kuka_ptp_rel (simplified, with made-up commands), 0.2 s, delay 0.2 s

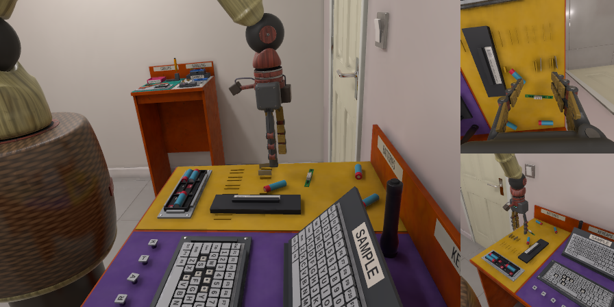R joints 12 26 35 85 -1 33 18, 612 -119 69, 2 -1 -100, 48 88 0, 66. Torso joints 256. Camera 346 -828 394, 20 90 -39, 96 -25 -11

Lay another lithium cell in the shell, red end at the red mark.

PTP_REL {A1 0.68, A2 6.65, A3 -3.65, A4 -8.07, A5 0.12, A6 4.84, A7 0.10}
